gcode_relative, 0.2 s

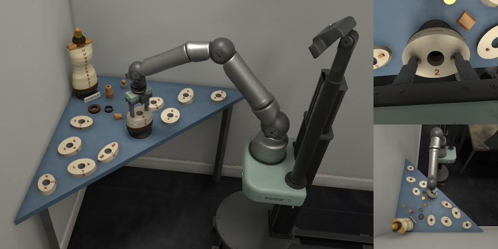R 617 -102 124, -1 0 -100, -71 -70 0, 66. Base. Camera 352 1249 1364, 3 -72 -69, -99 -9 6

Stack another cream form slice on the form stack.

G91 G1 X-0.4 Y-0.2 Z-3.1 A-0.2 B-0.3 C0.0 S60.4
